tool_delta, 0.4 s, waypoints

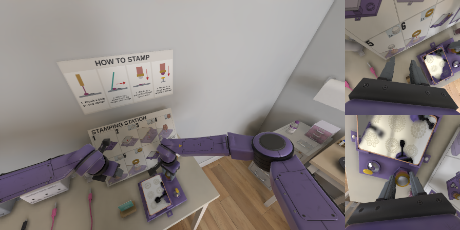R -18 635 324, 0 100 0, -79 0 61, 39. L -251 547 287, 6 95 31, 98 0 -20, 40. Base. Camera 1465, 0 62 78, 100 0 0

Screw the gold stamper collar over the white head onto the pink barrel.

R500499500500500625497 L500500500500500500500 B500500500
